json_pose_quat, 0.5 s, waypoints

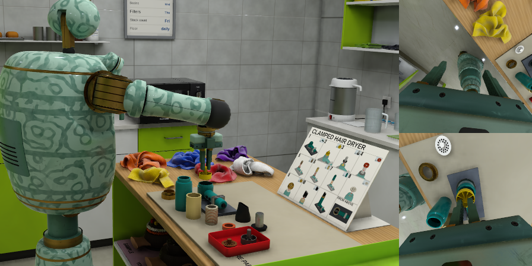R 499 -151 146, 0 -1 -100, 94 -34 0, 11. L 376 270 287, -1 0 -100, 26 -96 0, 86. Base. Camera -750 -1437 647, 67 71 -21, 73 -68 3
{"right": {"position": [0.499, -0.151, 0.146], "rotation": [0.002, 0.818, 0.575, -0.004], "gripper": 0.011}, "left": {"position": [0.376, 0.270, 0.287], "rotation": [0.001, -0.991, -0.133, 0.004], "gripper": 0.086}, "base": [0.000, 0.000, 0.000]}

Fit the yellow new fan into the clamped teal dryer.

{"right": {"position": [0.499, -0.152, 0.136], "rotation": [0.002, 0.818, 0.575, -0.003], "gripper": 0.006}}
